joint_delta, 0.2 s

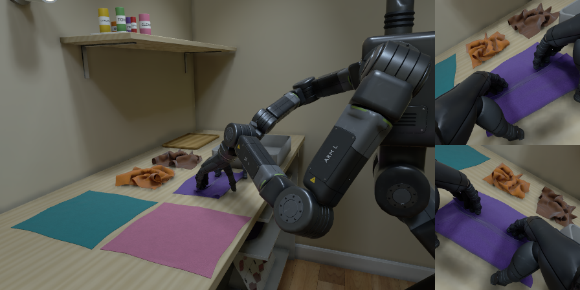R joints 75 38 -100 107 33 -53 90, 479 -62 819, -3 26 -97, 100 9 0, 88, tips 15 -5 124, 21 99 125, 4 98 125, -13 99 122, -28 99 105. L joints 27 18 -37 107 18 -77 43, 476 50 819, -2 -26 -97, -100 8 0, 88, tips 15 5 124, 21 -99 125, 4 -98 125, -13 -99 122, -28 -99 105. Torso joints 294. Base. Camera 77 939 1191, 40 -89 -24, -91 -41 -2

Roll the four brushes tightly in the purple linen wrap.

R500500500500499500500496t500504500i500498500m500497500r500498500l500500500 L500500500500500500500495t500497500i500505500m500503500r500503500l500500500 B500500500
